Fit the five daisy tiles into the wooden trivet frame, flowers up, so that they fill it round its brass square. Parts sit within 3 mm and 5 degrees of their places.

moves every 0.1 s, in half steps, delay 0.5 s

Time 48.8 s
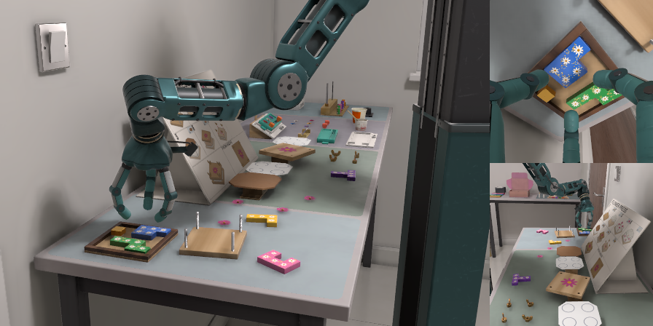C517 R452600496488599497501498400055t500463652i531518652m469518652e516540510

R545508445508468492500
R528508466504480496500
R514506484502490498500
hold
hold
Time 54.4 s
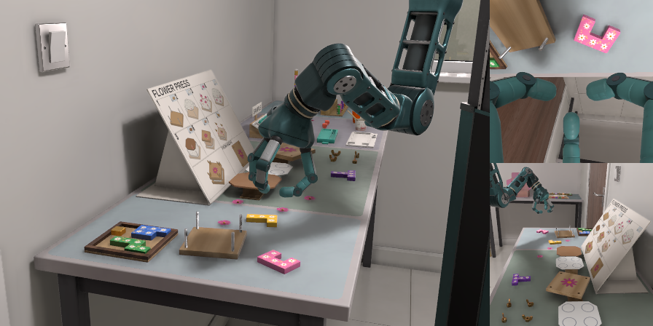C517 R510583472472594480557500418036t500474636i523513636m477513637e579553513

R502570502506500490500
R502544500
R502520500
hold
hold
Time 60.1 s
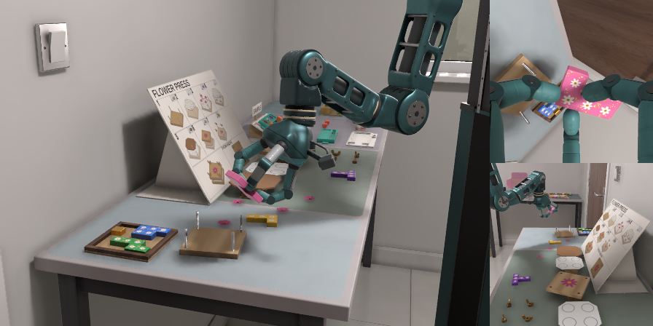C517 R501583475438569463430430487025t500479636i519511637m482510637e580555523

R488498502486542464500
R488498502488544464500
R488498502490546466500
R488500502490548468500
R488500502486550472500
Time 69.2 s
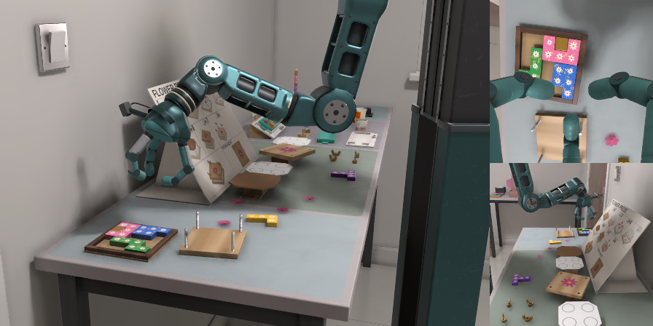C517 R456588508468595493564527572039t500472637i524514637m476514636e545556530

R591502577496548480500
R591502577496548476500
R589502577496546474500
R587502575496546474500
R589502575496546478500
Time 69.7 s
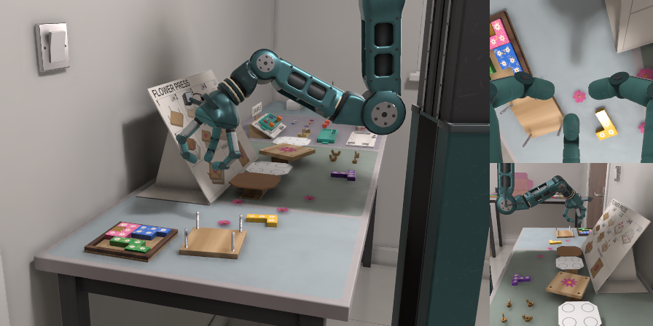C517 R484586531477597499592522532039t500472637i524514637m476514636e575556530

R589502575496546484500
R589502575498546490500
R587502571500544494500
R585502569502542498500
R583502569504540500500
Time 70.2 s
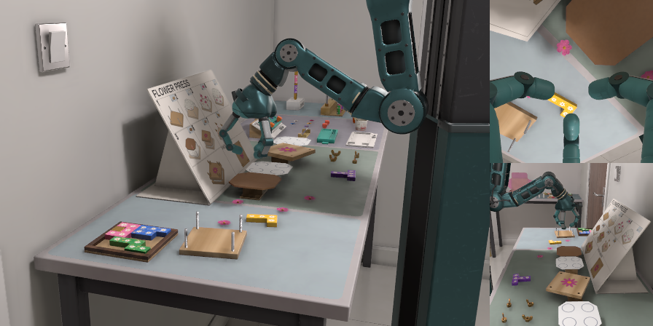C517 R506586549496600500600504493040t500472637i524514637m476514636e582555523

R581502567512540504500
R579502565520540508500
R583502565524542508500
R587504569524544504500
R591510573518546500500
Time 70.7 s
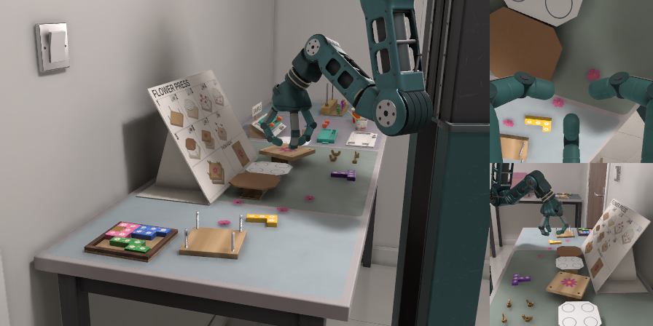C517 R530586569500600499589499454040t500472637i524514637m476514636e576553508

R591518577510546498500
R589534575494544496500
R581552571480542496500
R559572553474530498500
R538584532474518500500
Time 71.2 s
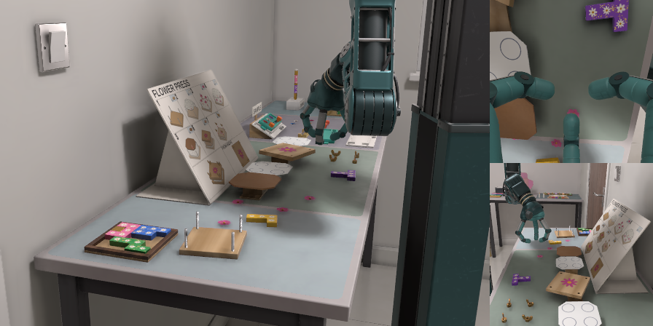C517 R552587587496599517564515424040t500472637i524514637m476514636e559552501

R516572514484510500500
R504548502
R500524498
R500506498
hold
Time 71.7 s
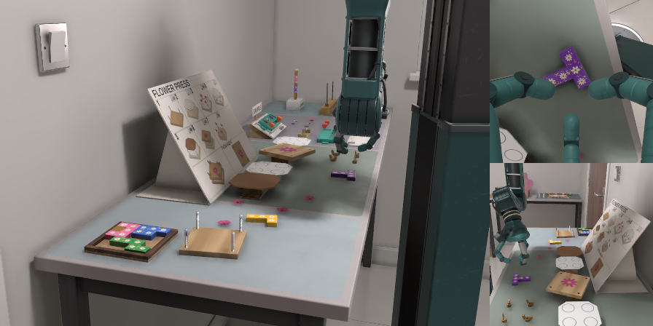C517 R572601604502600504534503406040t500472637i524514637m476514636e558557521

hold
R494508498
R490518496500498500500
R490522496
R494518498
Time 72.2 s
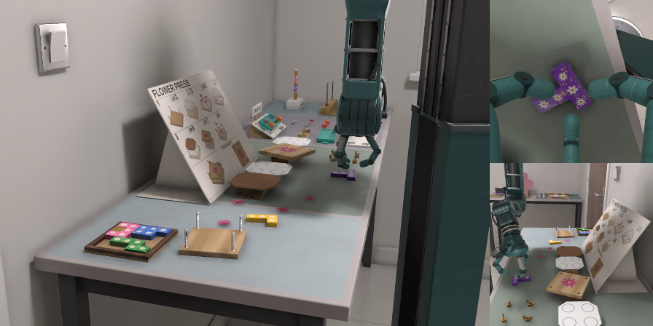C517 R574610604503600499532498405040t500472637i524514637m476514636e560557525

R498516500
R500514500
R500508500
R500504500
hold
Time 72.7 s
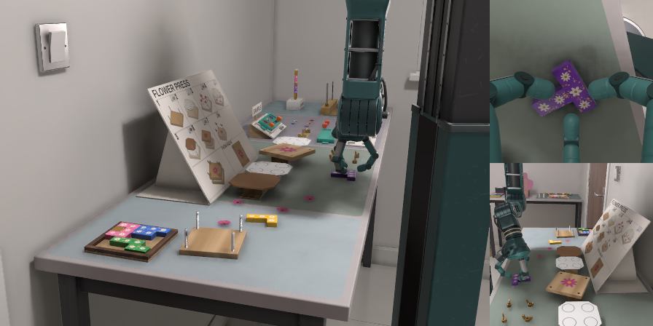C517 R572614604503600499532498405040t500472637i524514637m476514636e559557524

hold
Rt500504500i497499500m502499500
Rt500507500i496497500m504498500
Rm504498500
Ri496497500m504498500
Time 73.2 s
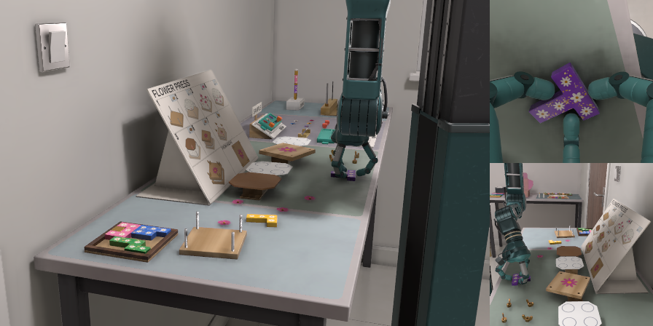C517 R572616604503600499532498405040t500472637i524514637m476514636e559557524

Rt500502500i495497500m504498500
Rt500500499i500500499m504498500
Rt500498499i500500499m505497499
Rm505497499
Rt500499500m501500499
Rt500504498i494496496m505497496
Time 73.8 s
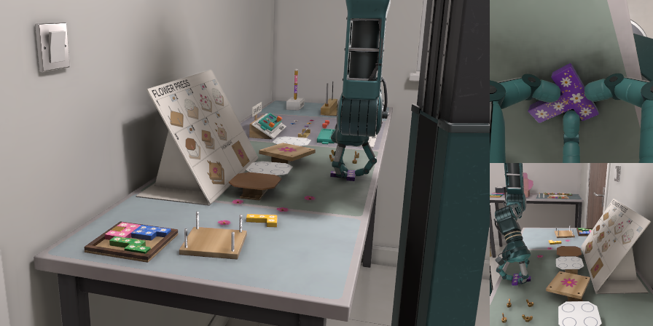C517 R572616604503600499532498405029t500478637i521512637m480512637e559557524

Ri494497497m504498497
Ri494497497m505497497
Rt500503499
Rt500504498i493496497m506496496
Rm507496495
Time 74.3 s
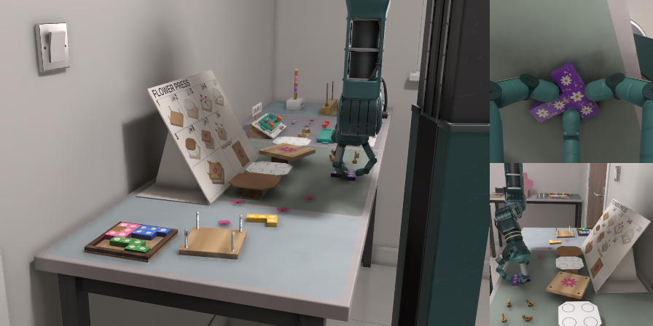C517 R572616604503600499532498405029t500477636i522512637m483510637e559557524

Rt500505498i492495496m508496495
Rt500506497i491495495m508495494
R500496500i490495495m509495494
R500472500t500507496m510494493
R500444500504498500500i490494494
R492420496518488498500
R482410490530476496500t500508495i488493493m511494492
R472424482532462496500t500509495i487493492m512493491
R464448480530452494500i486492492m513492491
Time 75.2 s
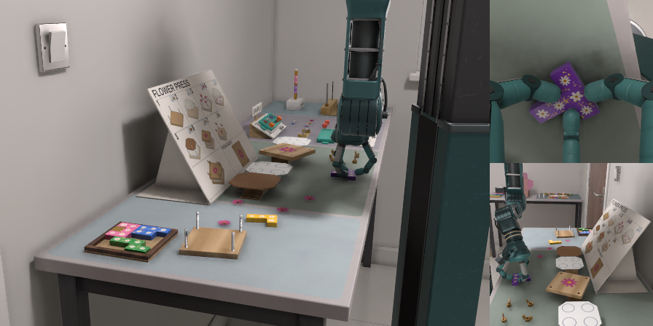C517 R572615604503600499532498405027t500479636i521512636m483510636e559557523

R460466482524446492500t500510494i486492491m514492490
R458474481518444490500
R456480479512442490500
R454486477506440488500
R454488475504438486500
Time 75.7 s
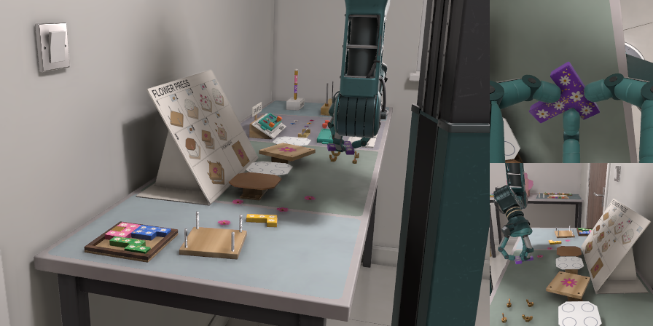C517 R567594602503598521552517416027t500479636i521512636m483510636e556556515

R454490475504438488500
R452492475506440488500
R452494475506440488500
R452498473508440490500
R452500471510440490500
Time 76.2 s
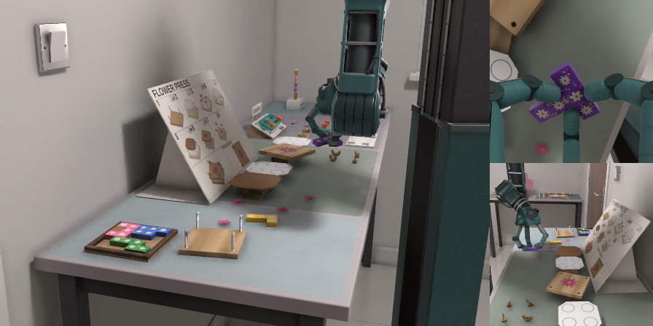C517 R555588596497594534589518459027t500479636i521512636m483510636e554554508

R452500469510440490500
R452500469512440490500
R454500469514440492500
R454500467516440492500
R454500467518442494500
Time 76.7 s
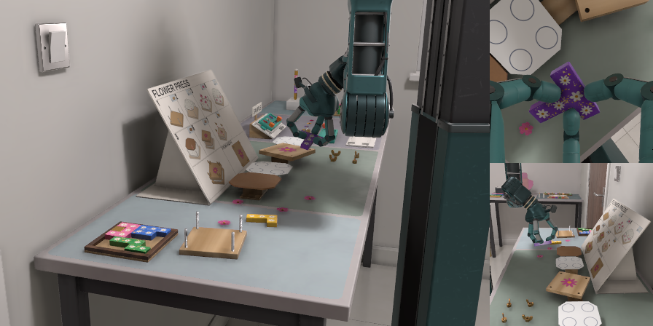C517 R542587589488592537599507516027t500479636i521512636m483510636e558554508

R452500465518442496500
R452500465520442496500
R454500463522442498500
R454500463522442498500
R454500461524444498500
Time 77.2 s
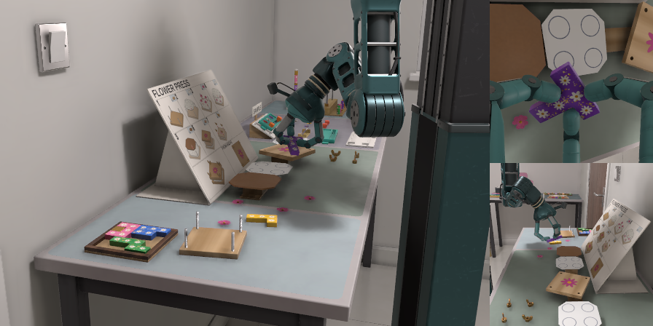C517 R528587581474588539574492567027t500479636i521512636m483510636e564554508

R454500461524444498500
R454500459524442496500
R452500459524442496500
R452500459524444496500
R455500457526444496500
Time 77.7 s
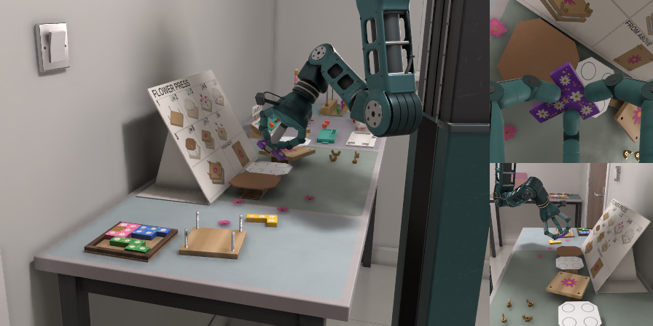C517 R515587571456582537529473592027t500479636i521512636m483510636e572553508

R455500455526444498500
R457500453526446498500
R457500453528446498500
R457500453530446498500
R457500453530446498500
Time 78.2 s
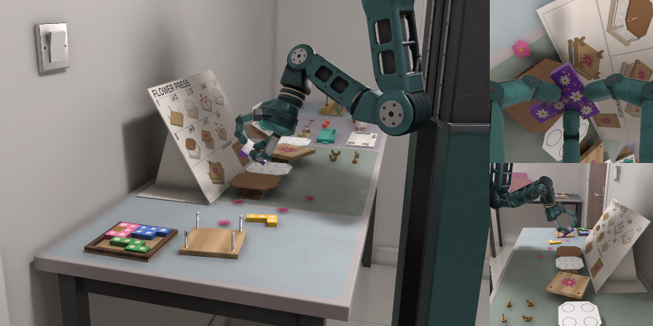C517 R502587559440575528478451585027t500479636i521512636m483510636e579554515

R457500451530446498500
R457500449532448500500
R459500447532448500500
R461498448534448500500
R461498448534448500500
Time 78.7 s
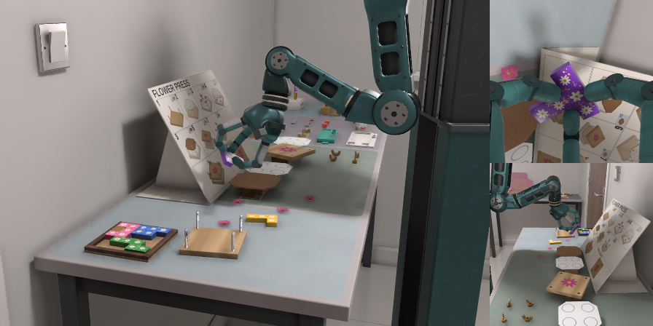C517 R489587546431571514442434547027t500479636i521512636m483510636e578556525

R463500448534448498500
R463500448534450498500
R465498446534450498500
R465500446534450494500
R467502446534450492500i487494493m512493492
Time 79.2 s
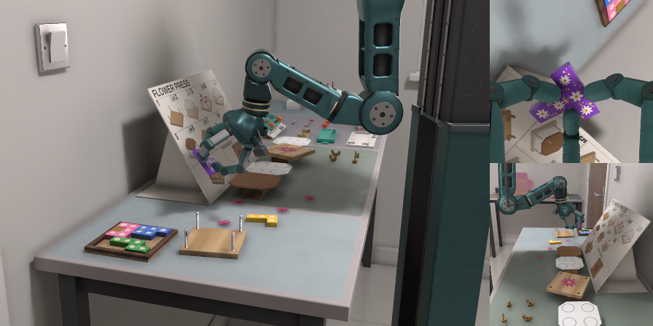C517 R478587532427569500431428491027t500479636i521512636m483510636e570557532

R469502446534450490500t500510493i485493492m514493491
R471504448534450486500i485493491
R471508450532450482500i485493491
R473510450530450480500i485493491
R475512452528450478500
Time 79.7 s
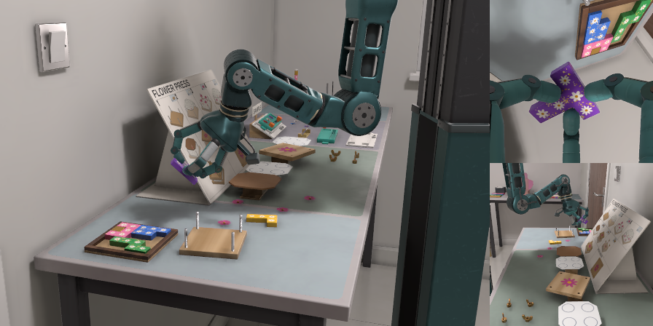C517 R468587517433573489446442439027t500479636i521512636m483510636e558557531

R477516454526452476500
R479522454526452472500
R479528458524454468500
R482538464520462464500
R484546472518470462500i485493491
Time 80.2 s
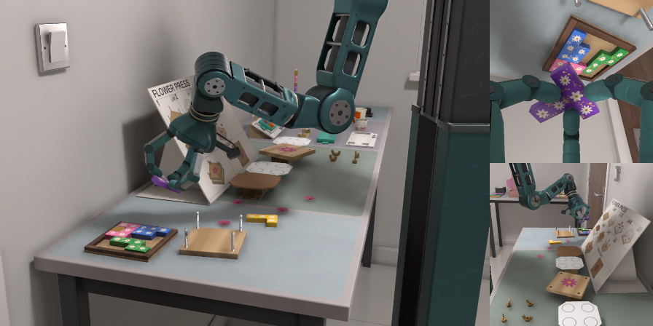C517 R460589502451586485478472407027t500479636i521512636m483510637e542555523

R490554482514480466500i485493491
R496556490510490474500i485493491
R500546498506498484500i485493491
R502530500502500494500i485493491
R502516502500500498500i485493491m514493491
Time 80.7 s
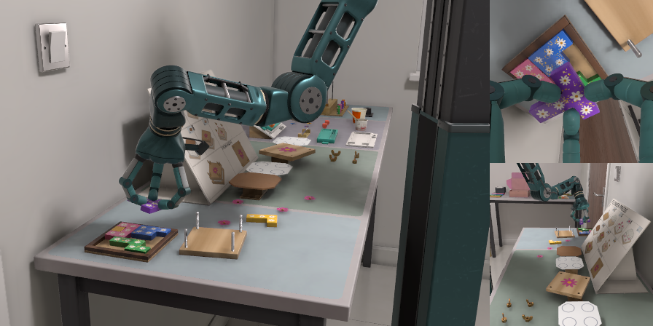C517 R455599491488599494516496401027t500479636i521512636m483510637e522544509

Rt500509494i487494493m512494493
Rt500507495i489496494m510495494
Ri489496494m510495494
Ri489496494m510495494
R500504500i489496494m510495493
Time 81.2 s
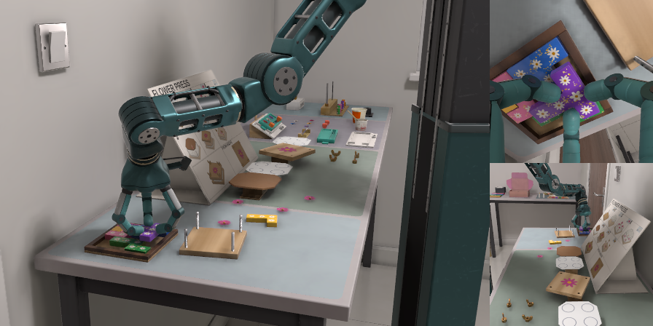C517 R455610489502600499520498402027t500479636i521512636m483510637e513537505

R502506500i489496494m510495493
R502506500500500498500i489496494m510495493
R500508500i489496494m510495494
R498508500i489496494m510495494
R500508500i489496494m510495493
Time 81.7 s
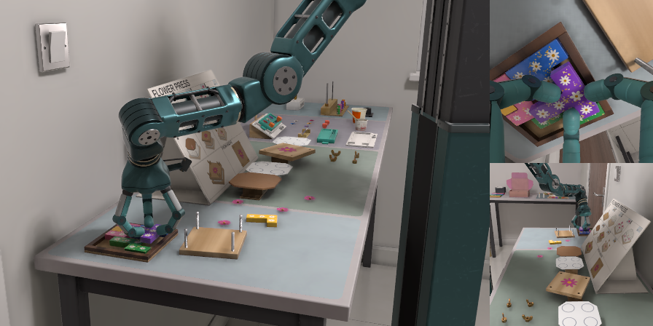C517 R455610490503600499520498402027t500479636i521512637m483510637e513537504

Ri489496494m510495493
Ri489496494m510495493
Ri489496494m510495493
Ri489496494m510495493
Rt500506496i492497496m507496495
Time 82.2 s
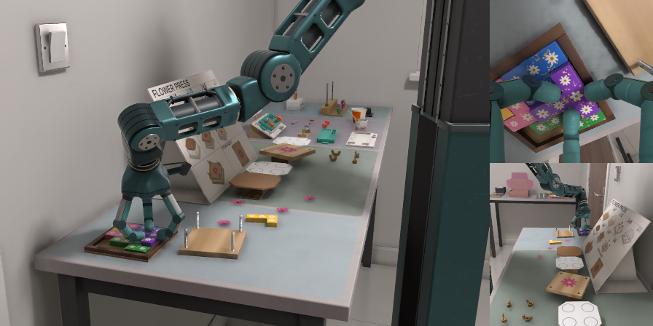C517 R455612490504600499520498402027t500479636i521512637m483510637e512536504

R500500500t500502499i497499499m503499499
Rt500499500i501500500m499500500
Rt500498500i501501500m499501500
Rt500497500i502501500m498501500
Rt500496500i504502500m494503500
Ri502501500
Rt500498500m496502499
hold
